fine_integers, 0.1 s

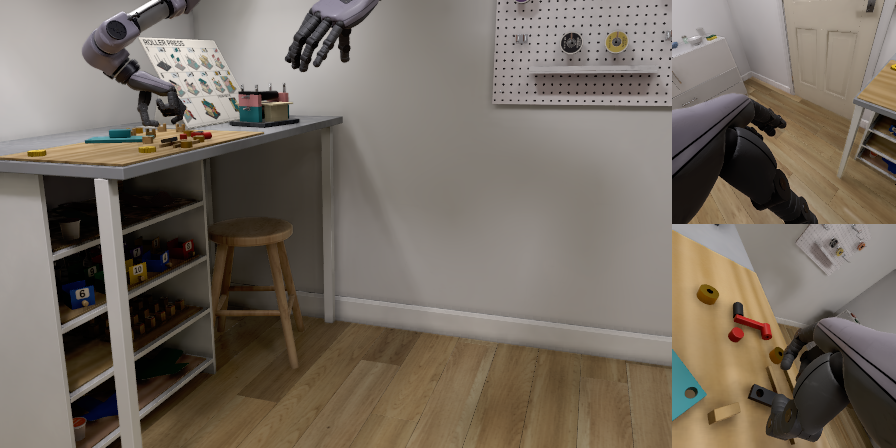R 69 -342 849, -5 17 -98, -86 49 13, 17, tips 16 24 109, 23 68 110, 5 44 74, -11 40 66, -27 38 60. L 160 199 1003, -11 -40 -91, -98 21 3, 96, tips 15 12 123, 26 -105 124, 5 -106 125, -16 -106 122, -40 -102 103. Base. Camera 1097 926 998, -78 -58 -24, -59 80 -1
6908,-34208,84909,-15401,26812,2698,1698,1568,2405,10863,2283,6842,11005,500,4363,7428,-1130,3991,6571,-2707,3775,5962,15952,19903,100294,17409,-21495,3518,9600,1503,1198,12309,2592,-10543,12443,500,-10620,12530,-1612,-10633,12168,-3973,-10203,10318,0,0,0

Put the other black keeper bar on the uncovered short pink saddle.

6907,-34210,84709,-15389,26830,2689,1690,1566,2390,10830,2309,6903,11005,500,4366,7349,-1134,3994,6564,-2732,3769,5971,15948,19908,100296,17407,-21495,3517,9600,1500,1194,12310,2592,-10540,12445,500,-10616,12531,-1612,-10632,12168,-3972,-10201,10319,-10,1,0
